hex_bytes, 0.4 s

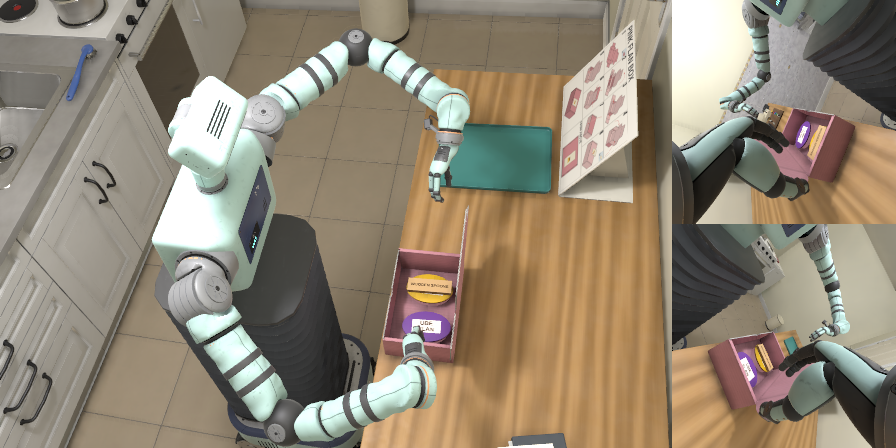R -4 1380 628, 23 95 21, -11 -19 97, 47, tips 13 11 105, 18 70 106, 3 71 105. L 81 1380 1059, 13 95 -29, 48 19 85, 48, tips 13 -9 105, 18 -70 105, 4 -71 105. Base. Camera 2454, -11 81 58, 99 13 0

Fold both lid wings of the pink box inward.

5F975F8B2AE88B151462E7FC77E8077FF8428068008008005DC8868B35328AAAF3648800800800800800800800800800800800800
